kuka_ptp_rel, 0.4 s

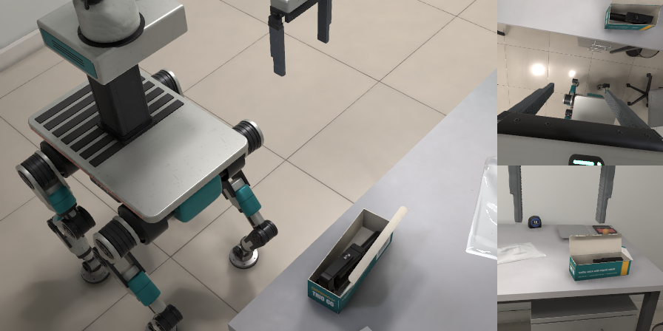R joints -20 20 1 104 -1 56 21, 458 168 297, 1 0 -100, 0 -100 0, 128. Torso joints 230. Camera 1188 -673 1175, -50 45 -74, 72 69 -6

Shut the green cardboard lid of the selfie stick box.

PTP_REL {A1 5.83, A2 7.54, A3 -1.01, A4 -8.21, A5 0.05, A6 -2.93, A7 -8.04}
